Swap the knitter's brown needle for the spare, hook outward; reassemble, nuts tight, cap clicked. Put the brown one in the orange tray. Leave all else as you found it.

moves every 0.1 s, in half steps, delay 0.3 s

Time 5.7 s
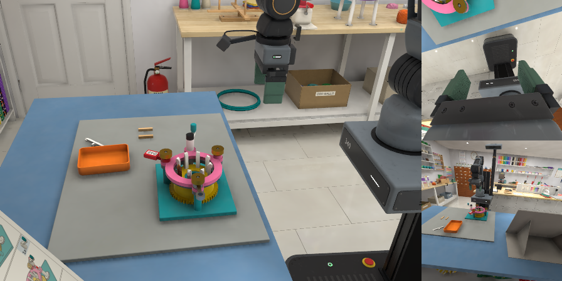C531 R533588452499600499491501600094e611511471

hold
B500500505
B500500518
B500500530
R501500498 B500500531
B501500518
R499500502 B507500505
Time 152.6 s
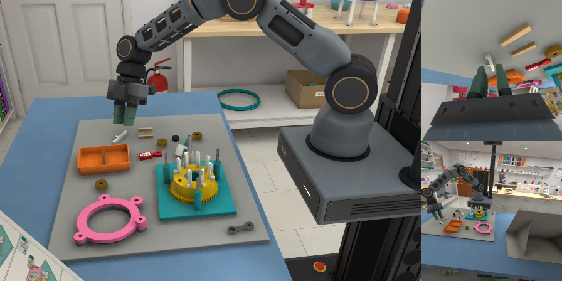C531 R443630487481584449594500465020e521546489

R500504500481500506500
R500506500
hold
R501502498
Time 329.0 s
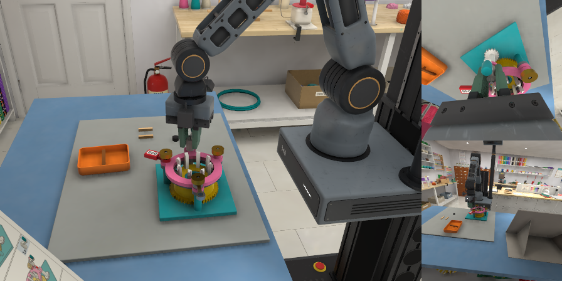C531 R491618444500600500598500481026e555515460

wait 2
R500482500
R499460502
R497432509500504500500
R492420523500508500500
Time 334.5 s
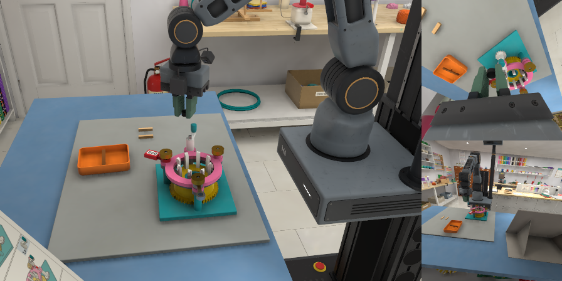C531 R489603451499600500596501472017e561513464

R502520494500498500500
R500506500
hold
hold
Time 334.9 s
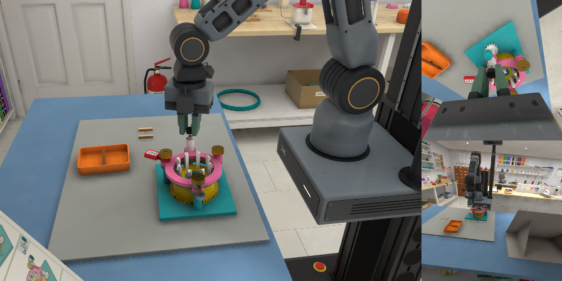C531 R491609443500600500598500481017e560513461

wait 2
R500504500
R500508500499502502500
R500510500
R500510500
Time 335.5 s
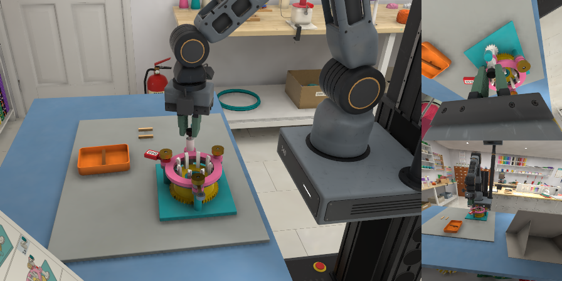C531 R491610444500600500598500481017e559513461

R500512500
R500512500
hold
R500500500
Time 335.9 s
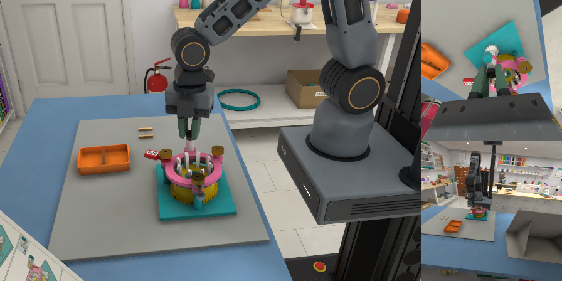C531 R491612443499600500598501480017e558514460

hold
hold
hold
hold
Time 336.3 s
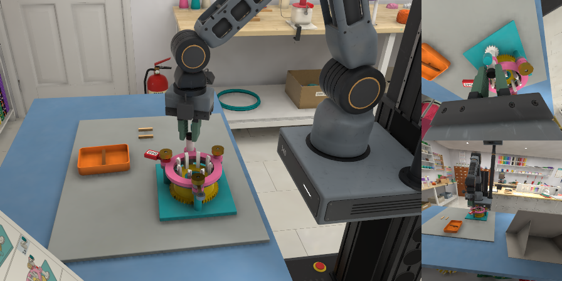C531 R491612443499600500598501480017e558514460

hold
R500502500
R500504500
R500506500
R500508500
R500510500
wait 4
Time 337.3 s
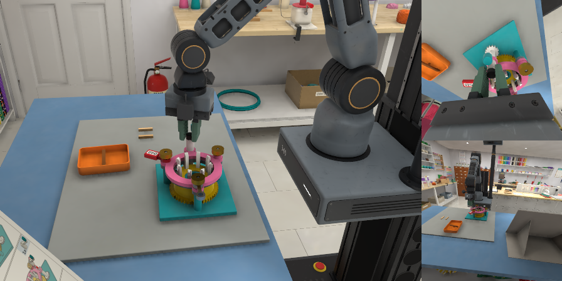C531 R491613443499600500598501480017e558514460

R500506500
R500502500
R500500500
R500498500
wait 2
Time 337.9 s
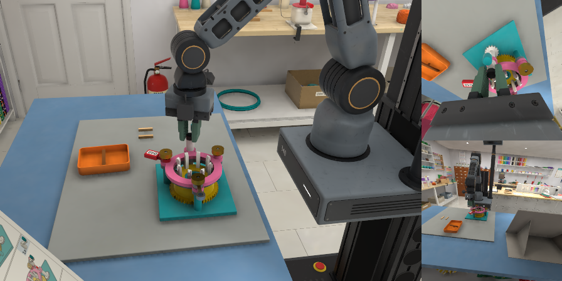C531 R491613443499600500598501480017e558514460

hold
R500498500500500500513
hold
hold
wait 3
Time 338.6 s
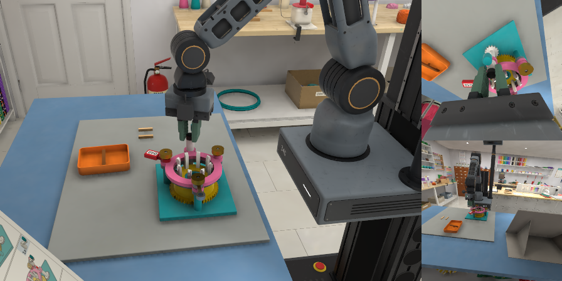C531 R491613443499600500598501480017e558514460

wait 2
R500488500
R502470501500500500540
R511442504500500500540
R523422506500500500540
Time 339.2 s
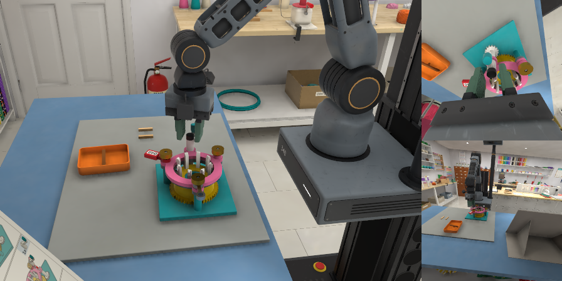C531 R491612443499600500598501480030e558514460

R541418510500500500540
R554430514501500498540
R549452512501500498540
R531470508501500498536
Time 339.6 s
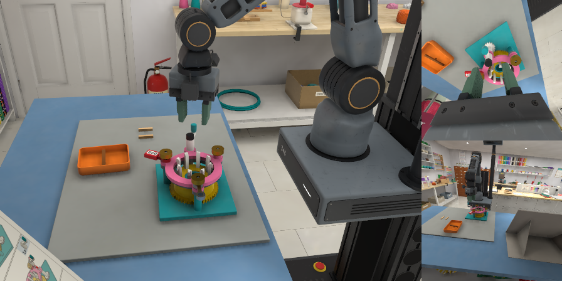C531 R496597444499600500598501480049e570511463

R514488503
hold
hold
R500500500
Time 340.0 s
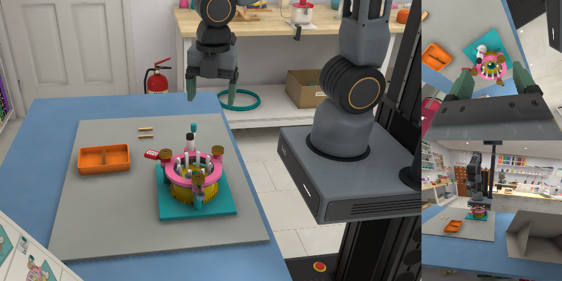C531 R503590446500600500598500480085e579509465

hold
hold
hold
hold
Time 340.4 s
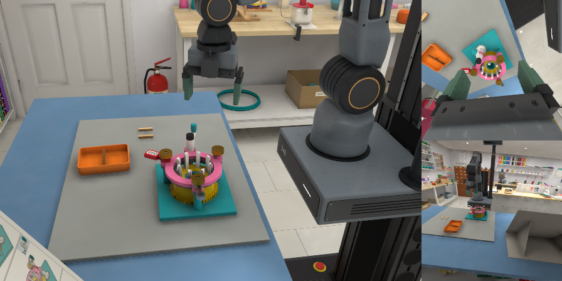C531 R503590446500600500598500480094e579509465

hold
hold
hold
hold
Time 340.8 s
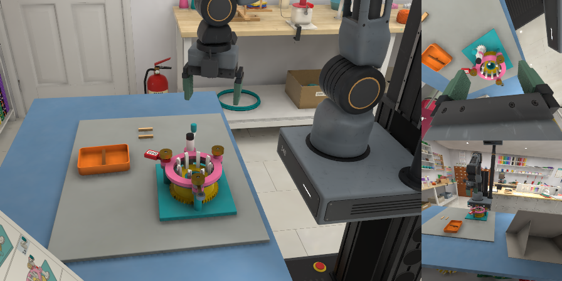C531 R503590446500600500598500480094e579509465

hold
hold
hold
hold
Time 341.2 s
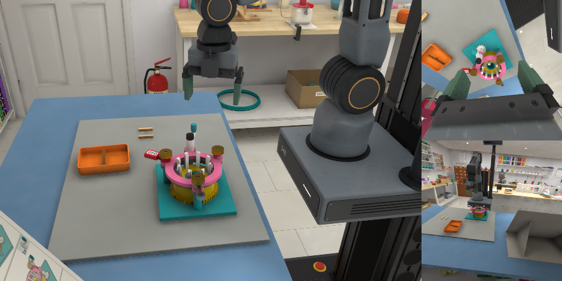C531 R503590446500600500598500480094e579509465

done
